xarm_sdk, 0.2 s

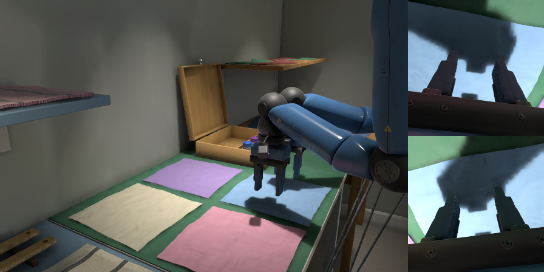R 321 -16 49, 0 -1 -100, -100 -2 0, 50. L 318 127 51, 0 0 -100, 100 2 0, 50. Base. Camera 5 877 426, 55 -79 -27, -82 -57 -1
right.set_servo_cartesian([321.3, -16.4, 49.1, 180.0, -0.3, -88.9])
right.set_gripper_position(452)
left.set_servo_cartesian([318.5, 126.9, 50.9, -180.0, 0.1, 91.1])
left.set_gripper_position(452)
base.move(0.0, 0.0, 0.0)

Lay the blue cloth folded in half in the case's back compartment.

right.set_servo_cartesian([321.4, -15.4, 36.9, 180.1, -0.3, -88.9])
left.set_servo_cartesian([318.6, 127.9, 37.6, -180.0, 0.1, 91.1])
